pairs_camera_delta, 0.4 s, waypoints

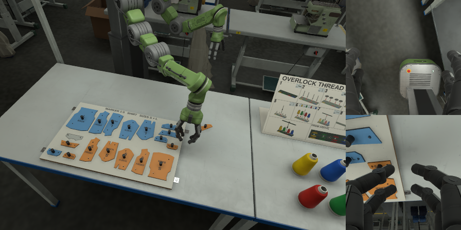R 60 100 913, -17 86 48, 95 27 -15, 24, tips 18 -20 146, 18 20 146, -18 20 146, -18 -20 146. L 293 -414 1380, 9 73 68, -53 61 -58, 126, tips 18 74 147, 18 -74 147, -18 -74 147, -18 74 147. Base. Camera 826, 6 -66 -75

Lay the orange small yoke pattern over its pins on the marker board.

R: position x=+99 y=-63 z=+92 rotation rx=+2.3 ry=+12.1 rz=+10.3 grip=-1 thumb thumb_x=+0 thumb_y=+0 thumb_z=+0 index index_x=+0 index_y=+0 index_z=+0 middle middle_x=+0 middle_y=+0 middle_z=+0 ring ring_x=+0 ring_y=+0 ring_z=+0 | L: position x=+0 y=+0 z=+0 rotation rx=+0.0 ry=+0.0 rz=+0.0 | base forward=+0 left=+0 turn_left=+0.0
